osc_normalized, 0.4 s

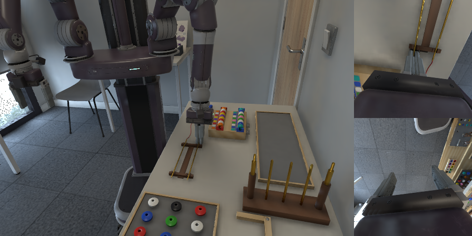R 317 -266 203, 0 0 -100, 0 100 0, 94. L 325 317 15, 20 -5 -98, -24 -97 0, 3. Base. Camera 1039 290 519, -87 -6 -49, -3 100 -8

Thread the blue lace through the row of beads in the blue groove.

[0.000, 0.000, 0.000, 0.000, 0.000, 0.000, -1.00, -0.015, 0.001, 0.059, 0.002, 0.006, 0.001, 1.00, 0.000, 0.000, 0.000]
